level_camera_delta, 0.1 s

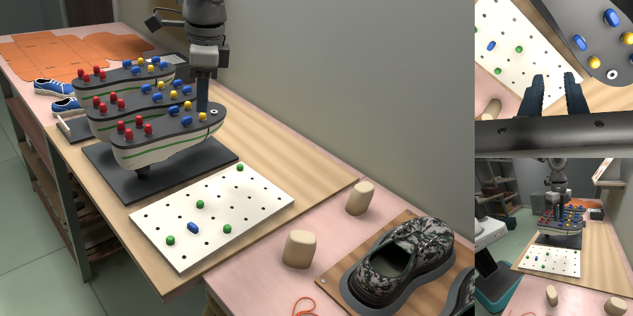R -39 334 636, 0 100 0, -8 0 100, 24. Camera 558, 5 59 81, 100 -9 0

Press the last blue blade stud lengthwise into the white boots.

R500526461499519500500
